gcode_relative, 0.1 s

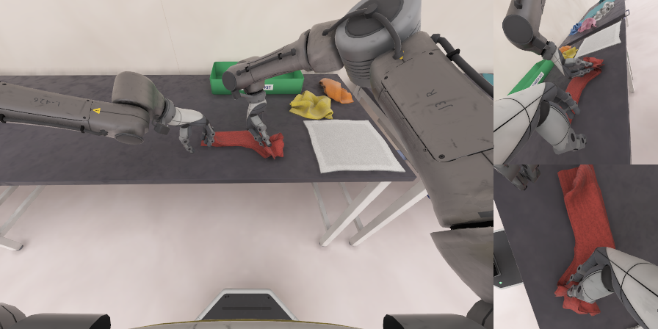R 616 -69 40, -65 -52 -54, 42 34 -84, 0, tips 17 43 135, 26 56 136, 8 57 135, -12 52 132. L 569 151 72, 0 -1 -100, -67 74 0, 40, tips 14 -23 134, 25 -79 135, 6 -79 135, -11 -79 132. Base. Head 0 49. Camera 134 2 481, 66 0 -75, 0 -100 0

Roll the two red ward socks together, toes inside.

T1 G91 G1 X1.1 Y1.2 Z-1.6 A-0.9 B1.0 C0.0 S0.0
T2 G91 G1 X0.0 Y0.0 Z0.0 A0.0 B0.0 C0.0 S40.0
